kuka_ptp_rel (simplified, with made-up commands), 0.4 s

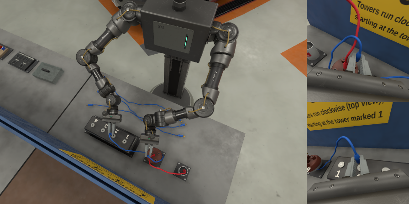R joints 57 40 -95 95 11 -42 77, 671 -204 158, 86 22 -46, 25 -97 0, 13. L joints 67 7 -100 71 -21 -75 126, 713 67 164, 87 22 -45, 25 -97 0, 13. Torso joints 859. Base. Camera 799 177 1191, -37 -18 -91, -36 93 -4

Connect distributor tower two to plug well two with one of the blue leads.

R: PTP_REL {A1 -1.36, A2 -1.06, A3 -2.77, A4 -2.59, A5 6.76, A6 2.21, A7 -2.51}
R: GRIP(0.1)
L: PTP_REL {A1 -0.06, A2 -1.15, A3 -4.09, A4 -2.24, A5 3.15, A6 0.97, A7 1.14}
L: GRIP(0.1)
